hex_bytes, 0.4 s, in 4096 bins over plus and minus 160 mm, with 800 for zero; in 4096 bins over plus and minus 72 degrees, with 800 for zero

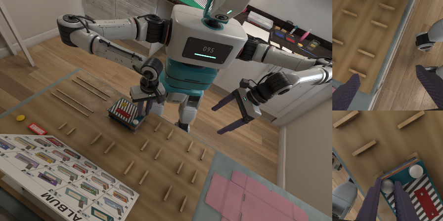R 35 612 432, 0 100 0, -92 0 -39, 24. L 353 521 382, -34 94 -1, -3 -1 100, 109. Camera 684, 18 78 59, 97 -23 0

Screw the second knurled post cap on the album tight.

7FF800800802808D57FFF800800800800800800260
